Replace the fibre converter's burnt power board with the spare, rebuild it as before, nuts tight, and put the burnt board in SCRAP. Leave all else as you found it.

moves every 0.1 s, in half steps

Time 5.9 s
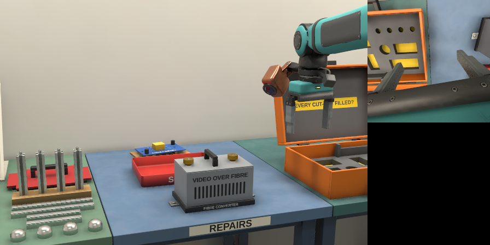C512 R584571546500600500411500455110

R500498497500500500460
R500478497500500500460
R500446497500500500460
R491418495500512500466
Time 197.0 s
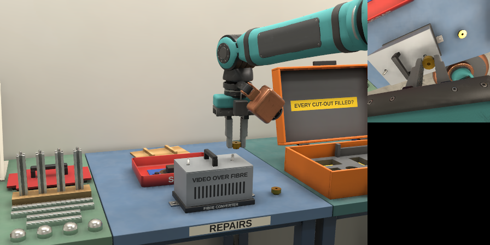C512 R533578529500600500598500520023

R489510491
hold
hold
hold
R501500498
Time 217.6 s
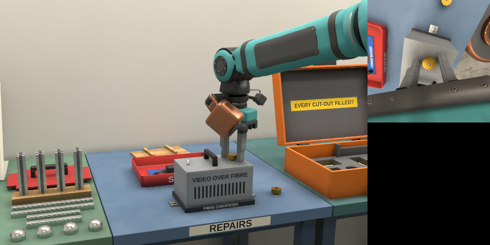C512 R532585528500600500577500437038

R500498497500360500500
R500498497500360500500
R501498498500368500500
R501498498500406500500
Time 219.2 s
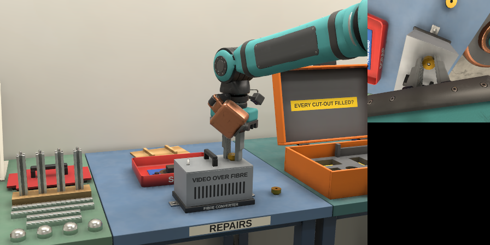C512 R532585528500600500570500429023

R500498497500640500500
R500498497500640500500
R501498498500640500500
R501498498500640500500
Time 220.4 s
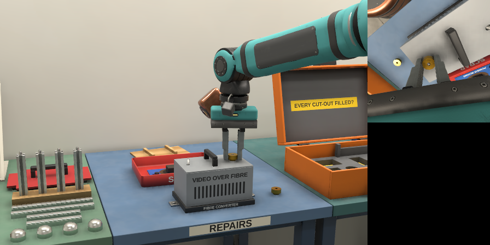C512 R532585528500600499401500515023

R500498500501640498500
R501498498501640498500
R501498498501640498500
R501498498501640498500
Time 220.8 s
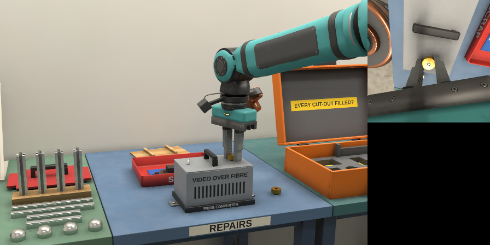C512 R532585528500600500444500583023

R501498498501640498500
R501498498500640500500
R501498498500640500500
R501498498500640500500
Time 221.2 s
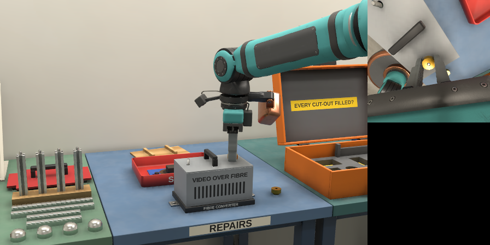C512 R532585528500600500524500597023

R501498498498634499500
R501498498498594499500
R501498498500550500500
hold
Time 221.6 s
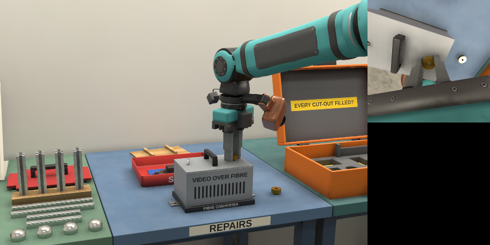C512 R532585528500600500569500572023

hold
hold
R501498498500454500515
R501498498500410500500
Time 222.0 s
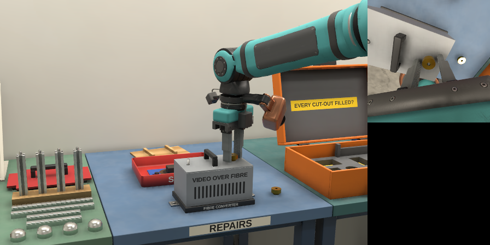C512 R532585528500600500560500580038

R501498498500374500500
R501498498500366500500
R501498498500364500500
R501498498500364500500
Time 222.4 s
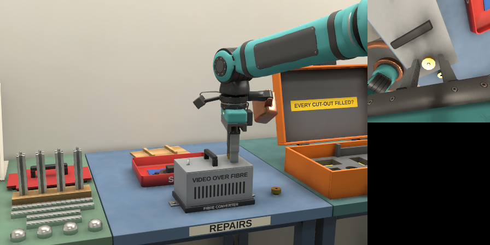C512 R532585528500600500486500599038

R501498498500362500500
R501498498502362501500
R501496498502362501500
R501496498502364501500
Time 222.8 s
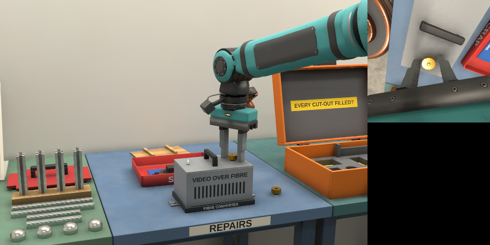C512 R532585528500600500418500557038

R501496498500364500500
R501498498500364500500
R501498498500364500500
R501498498499364502500
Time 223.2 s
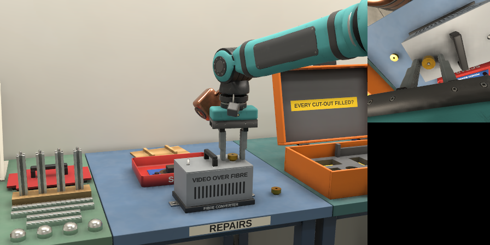C512 R532585528500600500402500480038

R501498498499364502500
R501498498499362502500
R501498498500362500500
R501498498500364500500
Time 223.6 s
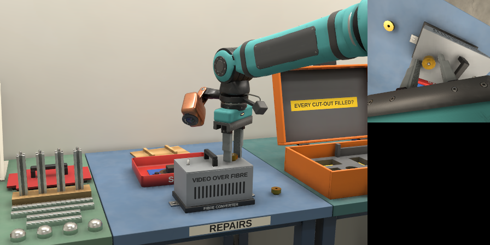C512 R532585528500600500448500415038

R501498498500364500500
R501498498499364502500
R501496498499364502500
R501496498500370500500
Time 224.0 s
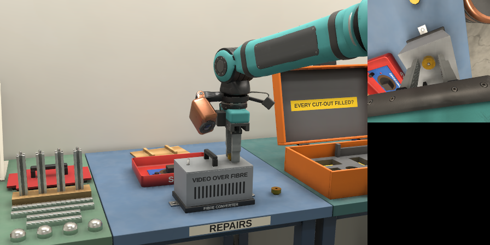C512 R532585528500600500526500403038

R500498500500408500500
hold
hold
R501498498500498500500
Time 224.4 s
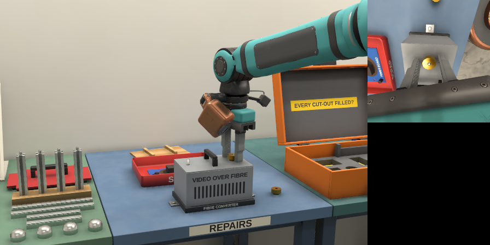C512 R532585528500600500554500416038

hold
hold
R501498498500544500462
R501498498500588500500
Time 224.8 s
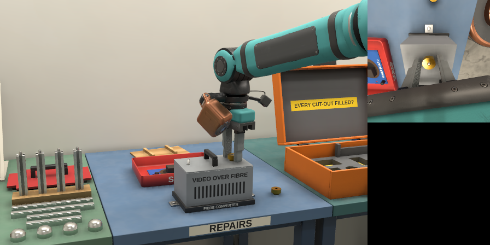C512 R532585528500600500543500410026

R501498498500622500500
R501498498500632500500
R501496498500634500500
R501496498500634500500
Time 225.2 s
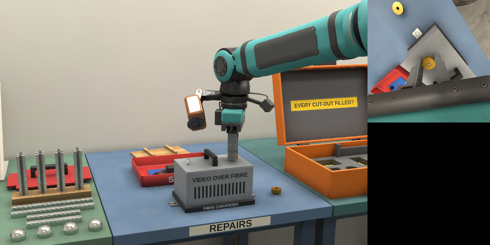C512 R532585528500600500468500405025

R501496498500634500500
R501496498500634500500
R500496500500634500500
R500496500500634500500
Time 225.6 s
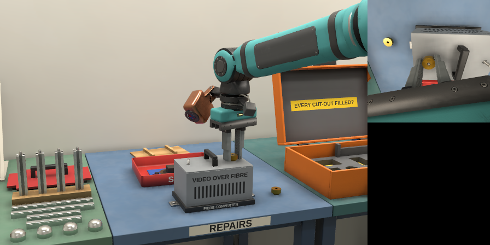C512 R532585528500600500410500457025

R500496500500634500500
R500496500500634500500
R501496498500634500500
R501496498501634498500
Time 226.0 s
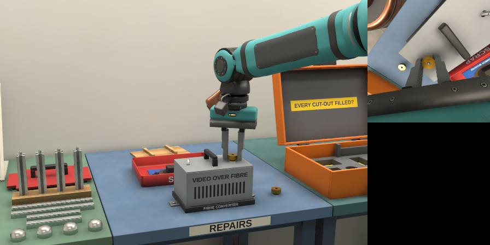C512 R532585528500600500406500534024

R500496497501634498500
R500498497501634498500
R501498498500636500500
R501498498500630500500
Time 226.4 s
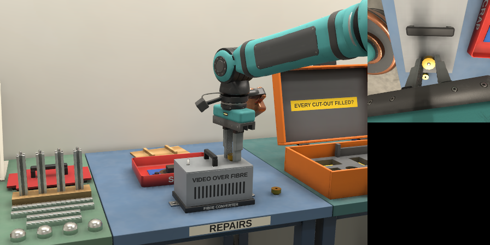C512 R532585528500600500457500590025

R501498498500592500500
R501498498500550500500
hold
hold
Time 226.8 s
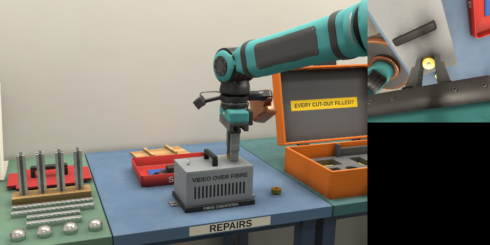C512 R532585528500600500488500599024

hold
R501498498500532500500
R501498498500560500500
R501498498500558500500
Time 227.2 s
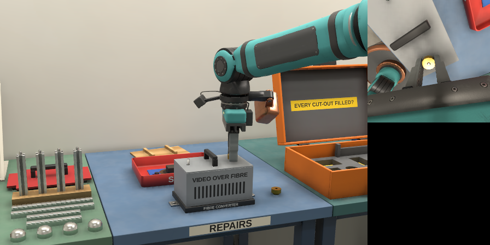C512 R532585528500600500506500600024

hold
hold
hold
hold
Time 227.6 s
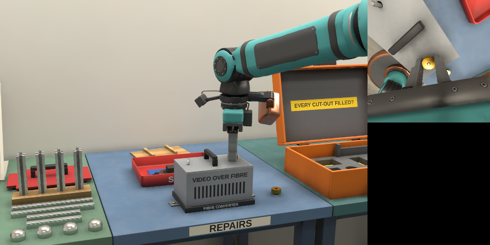C512 R532585528500600500515500599024

R501498498500538500500
R501498498500566500500
R501498498500564500500
hold
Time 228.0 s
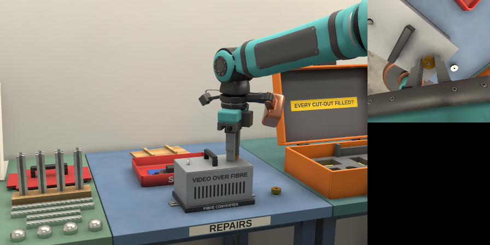C512 R532585528500600500543500590025

hold
hold
R501498498500502500500
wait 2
R501498498500500500519
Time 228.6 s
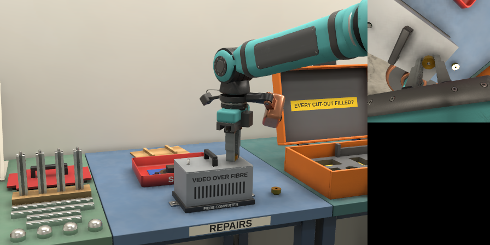C512 R532585528500600500545500589025

hold
hold
hold
R501494498
R501480498
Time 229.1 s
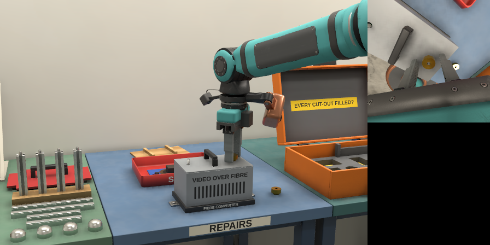C512 R532585528500600500545500589044

R503464500500494500500
R516456503500462500500
R533460507500424500500
R552482509500396500500
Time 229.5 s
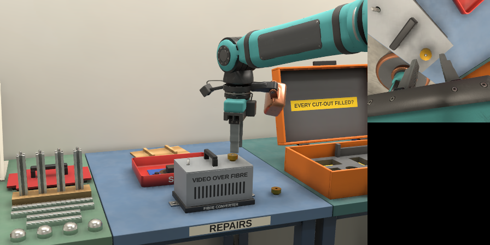C512 R535578529500600500520500598044

R562508510500386500500
R565528512500384500500
R565538512500384500500
R564540511502384501500
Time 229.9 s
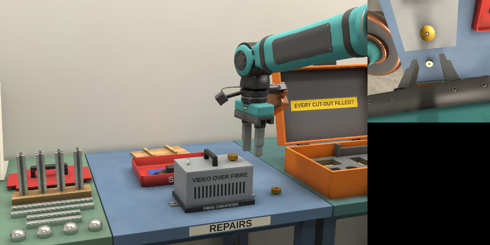C512 R545582531500600499461501592044

R562544510502382501500
R559544510502382501500
R559548510501382498500
R554554511501384498500
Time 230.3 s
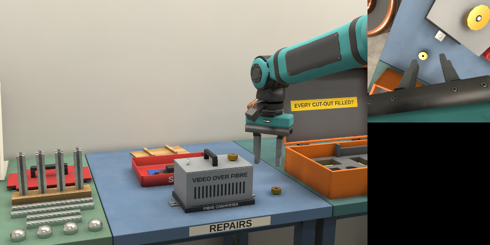C512 R556591533500600500407500537044

R546558507501384498500
R532560506500396500500
R519556503502410501500
R508540499500442500500
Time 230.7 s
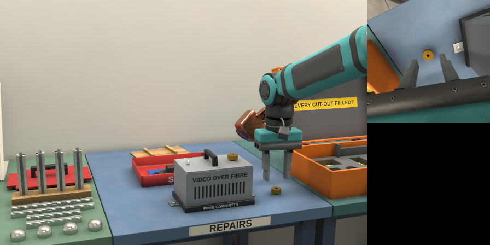C512 R561602534500600500402500478044

hold
R501504498500492500500
hold
R501498498
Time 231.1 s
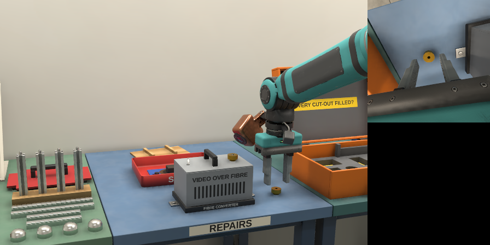C512 R562603534500600500404500471044

R500500497
R500514497
R501530498
R501536498
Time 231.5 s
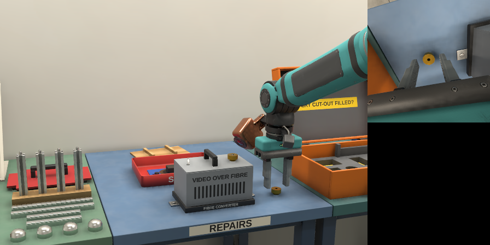C512 R562607534500600500404500471044

R501532498
R501520498
hold
hold
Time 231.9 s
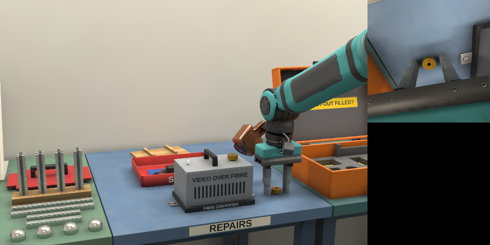C512 R562610534500600500404500471044

hold
R498496499500500500460
R498496499500500500460
R498498499500500500460
R501498498
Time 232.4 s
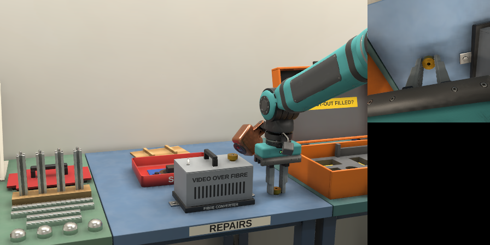C512 R562610534500600500404500471023

hold
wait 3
R500468497
R500436497
R501400498
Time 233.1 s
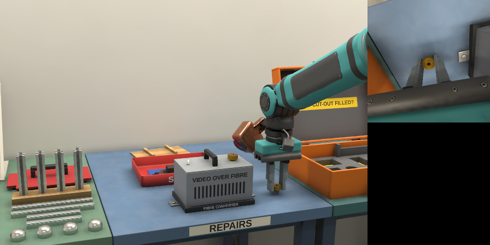C512 R562606534500600500404500471023

R500382500500494500500
R494382498500458500500
R487394494500418500500
R468416489500386500500
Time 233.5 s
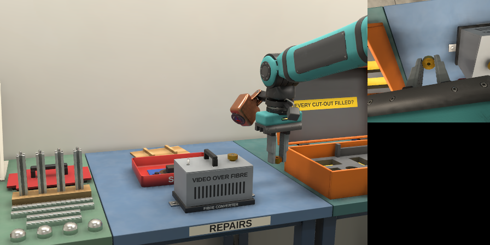C512 R561587534500600500412500452023

R447432485500374500500
R430450481499370502500
R418466476497368500500
R413480477499368502500
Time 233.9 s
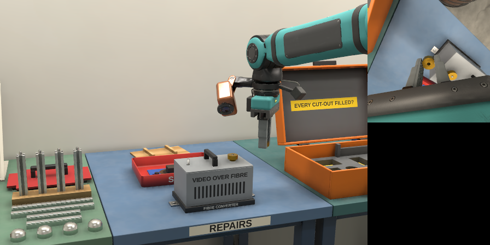C512 R550577532500600500469500405023

R410488474499368502500
R410492474499368502500
R410492474500370500500
R411492476500370500500
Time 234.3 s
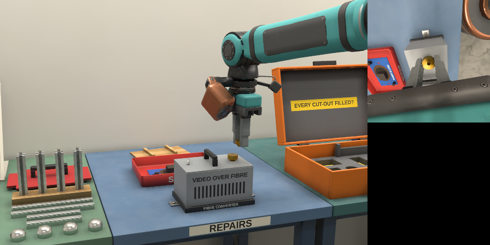C512 R535576528500600500546500411023

R411492476500370500500
R410492477497368500500
R408494476497368500500
R410496474499368502500
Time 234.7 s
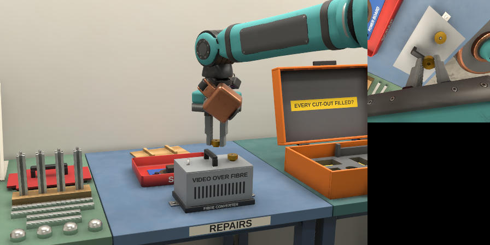C512 R519575524500600500595500469023

R414504475500370500500
R429520480500380500500
R445534485500398500500
R469530490499432502500
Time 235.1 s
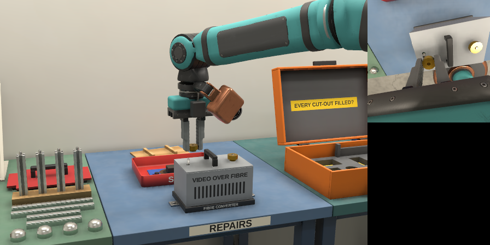C512 R506578520501600500592499540023

hold
hold
hold
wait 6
R503500500
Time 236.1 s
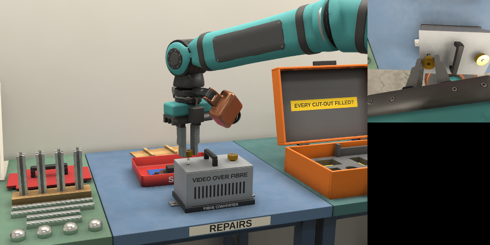C512 R504580520500600499585500553023

R503504500
R503510500
R503514500
R501512498
